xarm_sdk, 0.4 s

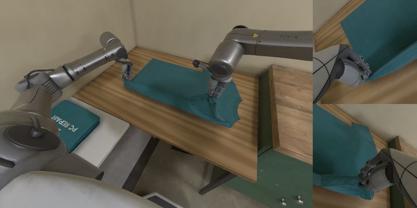R 624 0 161, -13 0 -99, 96 -24 -13, 0, tips 19 52 131, 27 61 136, 6 60 136, -11 53 132. L 635 485 80, -33 0 -94, -94 3 33, 0, tips 20 -57 128, 27 -61 135, 6 -60 135, -11 -54 131. Base. Head 26 49. Camera 127 36 594, 59 28 -76, 43 -90 0
right.set_servo_cartesian([623.8, -0.2, 160.7, -172.6, 1.8, 76.4])
right.set_gripper_position(0)
right.move_thumb(19.1, 52.0, 130.8)
right.move_index(27.0, 60.9, 136.0)
right.move_middle(6.1, 60.5, 135.7)
right.move_ring(-11.0, 53.1, 131.5)
left.set_servo_cartesian([634.6, 485.0, 79.8, 160.7, -0.6, -91.4])
left.set_gripper_position(0)
left.move_thumb(20.1, -57.1, 128.5)
left.move_index(26.6, -60.8, 135.4)
left.move_middle(6.3, -60.0, 135.3)
left.move_ring(-11.0, -54.0, 131.4)
base.move(0.0, 0.0, 0.0)
head.move(25.7, 48.8)

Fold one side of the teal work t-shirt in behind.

right.set_servo_cartesian([626.8, -0.2, 161.0, -172.7, 1.8, 76.4])
right.move_thumb(22.9, 84.0, 110.7)
right.move_index(19.8, 34.5, 122.7)
right.move_middle(5.7, 44.9, 127.9)
right.move_ring(-11.1, 53.7, 131.5)
left.set_servo_cartesian([635.5, 485.4, 79.7, 160.4, -0.5, -91.4])
left.move_thumb(23.1, -82.8, 112.1)
left.move_index(20.5, -36.0, 123.0)
left.move_middle(5.8, -45.7, 128.1)
base.move(0.0, 0.1, 0.0)
